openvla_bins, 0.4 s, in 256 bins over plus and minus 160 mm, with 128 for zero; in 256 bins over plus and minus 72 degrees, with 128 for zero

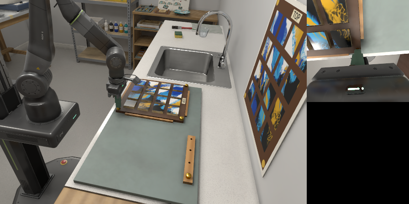R -159 12 987, -5 82 58, -20 56 -81, 0. Base. Camera 642, 5 -81 -58

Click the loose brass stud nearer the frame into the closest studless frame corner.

126 135 133 128 128 128 1 128 128 128
